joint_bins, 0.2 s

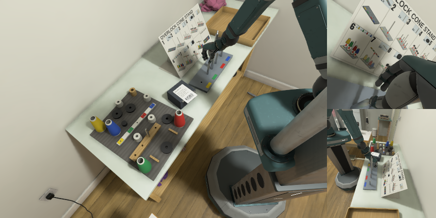R joints -26 41 114 -13 0, 547 249 918, 0 0 -100, 90 44 0, 22, tips 15 28 124, 21 65 126, 4 65 125. Torso joints 718. Base. Camera -231 465 1636, 55 7 -83, -5 -99 -11

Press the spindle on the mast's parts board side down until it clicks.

128 130 129 125 128 59 128 128 128 128 128 128 128 128 128 128 128 128 128
